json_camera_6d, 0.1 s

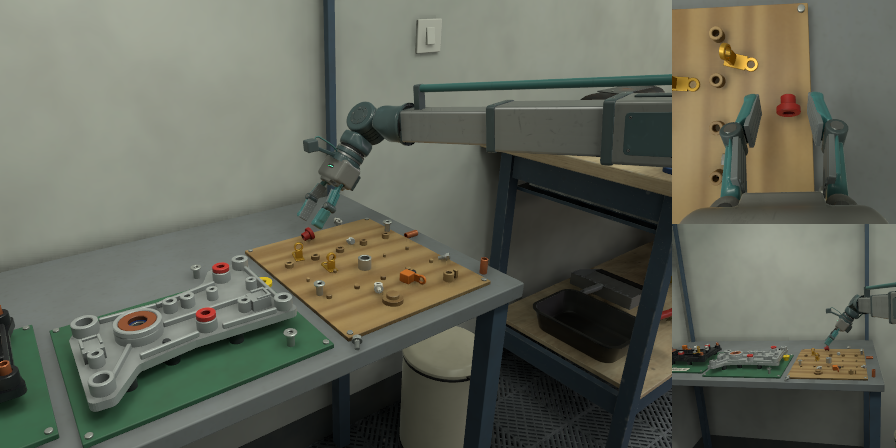R -50 -15 1109, -52 86 -3, -55 -31 77, 45. Base. Camera 464, -1 -92 -38
{"arm": {"position": [-0.050, -0.015, 1.109], "rotation": [-0.653, -0.415, -0.634, -0.555, -0.308, 0.773], "gripper": 0.045}, "base": [0.000, 0.000, 0.000]}

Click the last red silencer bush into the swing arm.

{"arm": {"position": [-0.044, -0.020, 1.115], "rotation": [-0.456, -0.663, -0.593, -0.548, -0.316, 0.775], "gripper": 0.045}, "base": [0.000, 0.000, 0.000]}
